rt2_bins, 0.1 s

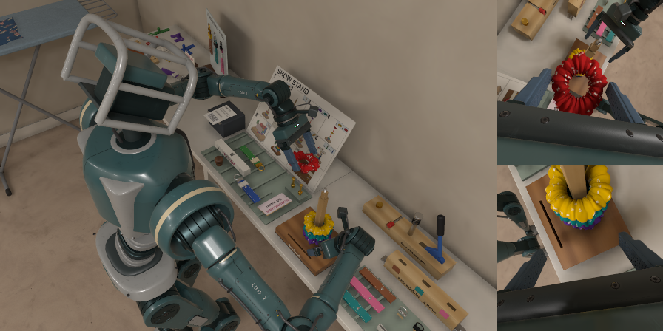R 421 -303 876, 13 50 -85, 97 -26 0, 110. L 458 -125 1078, 10 -56 -82, -96 -27 7, 83. Base. Camera -159 -713 1932, 40 56 -72, 81 -58 -1

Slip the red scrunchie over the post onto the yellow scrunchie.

0 128 128 128 128 128 128 0 127 107 129 130 124 114 63 128 128 128
